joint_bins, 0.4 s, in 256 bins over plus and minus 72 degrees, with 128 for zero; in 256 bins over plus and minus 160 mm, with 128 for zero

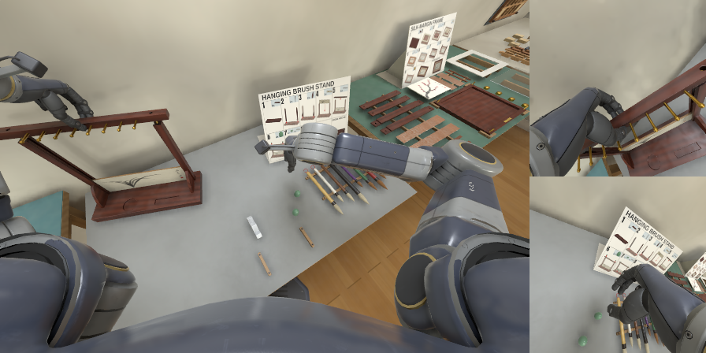R joints 34 77 -87 118 44 -93 79, 442 -79 220, -1 0 -100, 100 0 -1, 28, tips 15 25 125, 24 68 126, 6 68 126, -10 40 66, -22 39 60. L joints 71 72 -39 90 57 -101 7, 473 474 362, 0 -1 -100, -98 -20 0, 19, tips 15 -29 124, 24 -63 125, 6 -64 125, -10 -43 56, -22 -42 51. Torso joints 567. Base. Head 0 57. Camera 103 1 674, 54 0 -84, 0 -100 0

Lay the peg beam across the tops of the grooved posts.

128 128 128 128 128 128 128 74 128 128 128 128 128 128 128 128 128 128 128 128 128 128 128 128 126 128 129 127 129 129 12 128 128 128 128 128 128 128 128 128 128 128 128 128 128 128 128 128 128 128 128 128
